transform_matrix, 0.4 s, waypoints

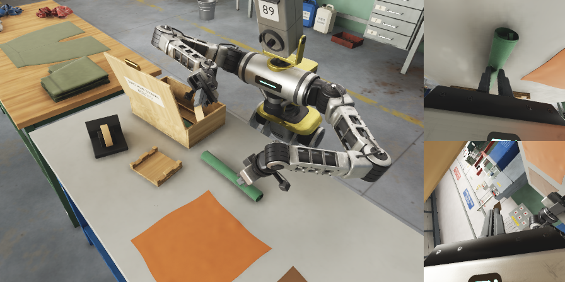R 473 -11 266, 82 57 1, -29 44 -85, 1. L 447 154 40, -6 -50 -86, 99 -12 0, 16. Base. Camera 1009 524 780, -56 -51 -66, -67 74 0
right matrix: 0.495 -0.293 0.818 0.473 -0.691 0.438 0.575 -0.011 -0.527 -0.850 0.014 0.266; gripper: 0.001
left matrix: 0.099 0.993 -0.061 0.447 0.858 -0.117 -0.501 0.154 -0.504 -0.003 -0.863 0.040; gripper: 0.016
base: 0.000 0.000 0.000

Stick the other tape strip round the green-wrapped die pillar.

right matrix: 0.193 -0.467 0.863 0.472 -0.911 0.242 0.335 0.047 -0.365 -0.850 -0.379 0.168; gripper: 0.000
left matrix: 0.099 0.993 -0.061 0.447 0.859 -0.116 -0.499 0.154 -0.503 -0.003 -0.864 0.038
